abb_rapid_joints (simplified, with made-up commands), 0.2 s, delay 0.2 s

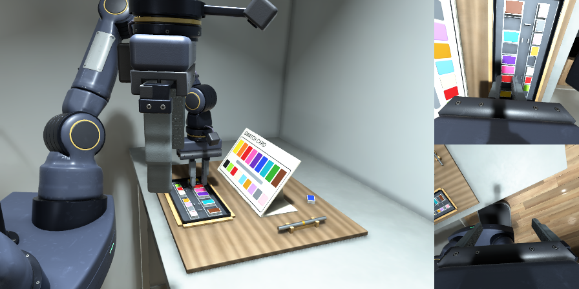R joints -36 -2 -14 97 -19 93 23, 340 -200 288, 0 0 -100, 0 -100 0, 110. L joints 45 18 44 123 -42 52 -43, 353 267 44, 0 0 -100, -94 -33 0, 21. Torso joints 430. Base. Camera 385 -518 406, 2 95 -31, 100 -1 4
T_ROB_R: MoveAbsJ [-36.5,-1.6,-13.9,96.7,-18.9,92.7,23.0], v10, fine, tool0;
T_ROB_R: g_MoveTo 110.0;
T_ROB_L: MoveAbsJ [45.0,17.5,44.3,123.1,-42.5,51.8,-43.5], v10, fine, tool0;
T_ROB_L: g_MoveTo 21.0;
Set_torso [430.4];
Set_base [0.0,0.0,0.0];

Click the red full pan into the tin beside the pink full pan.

T_ROB_R: MoveAbsJ [-36.5,-1.5,-13.9,96.5,-18.8,92.8,23.0], v10, fine, tool0;
T_ROB_L: MoveAbsJ [45.6,19.5,44.9,123.5,-45.2,51.2,-41.2], v40, fine, tool0;
Set_torso [429.5];
Set_base [-0.1,-0.1,0.0];
